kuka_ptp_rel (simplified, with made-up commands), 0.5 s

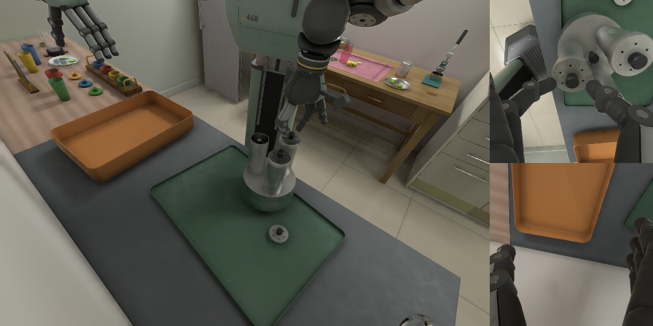R joints -14 132 19 116 -70 36 46, 436 -388 337, 0 0 -100, 0 100 0, 126, tips 0 -75 145, 23 74 147, 0 74 147, -23 74 147. L joints 126 38 -115 134 -69 18 -26, 386 157 237, 0 -1 -100, 87 -49 0, 32, tips 0 26 144, 23 -93 138, 0 -24 146, -23 -92 138. Torso joints 709. Base. Camera 852 188 560, -67 -21 -71, -36 93 7

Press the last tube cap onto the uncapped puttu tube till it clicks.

R: PTP_REL {A1 -0.15, A2 0.14, A3 0.06, A4 -0.21, A5 0.02, A6 0.12, A7 -0.07}
L: PTP_REL {A1 1.45, A2 3.49, A3 -2.81, A4 -12.43, A5 -0.39, A6 7.24, A7 -18.72}
L: GRIP(37.2)
L: SET_index({index_x 0.0, index_y -1.0, index_z -0.8})
L: SET_ring({ring_x 0.0, ring_y -5.6, ring_z -5.0})
